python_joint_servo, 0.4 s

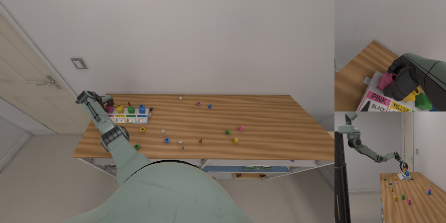R joints -48 53 47 -29 -76 51, 666 528 78, 0 0 -100, 100 -4 0, 38, tips 18 26 148, 31 82 149, 9 84 149, -13 52 67. Torso joints 662. Base. Head 5 50. Camera 107 8 758, 64 5 -77, 8 -100 0
arm.servo_j([-0.838, 0.926, 0.826, -0.499, -1.332, 0.891])
arm.gripper.move(0.038)
arm.move_thumb(0.018, 0.026, 0.148)
arm.move_index(0.031, 0.082, 0.149)
arm.move_middle(0.009, 0.084, 0.149)
arm.move_ring(-0.013, 0.052, 0.067)
torso.move(0.662)
base.move(0.000, 0.000, 0.000)
head.move(0.080, 0.879)

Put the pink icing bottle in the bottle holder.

arm.servo_j([-0.838, 0.924, 0.839, -0.498, -1.341, 0.885])
arm.gripper.move(0.039)
arm.move_thumb(0.018, 0.025, 0.148)
arm.move_index(0.031, 0.084, 0.149)
arm.move_middle(0.009, 0.085, 0.149)
head.move(0.082, 0.880)
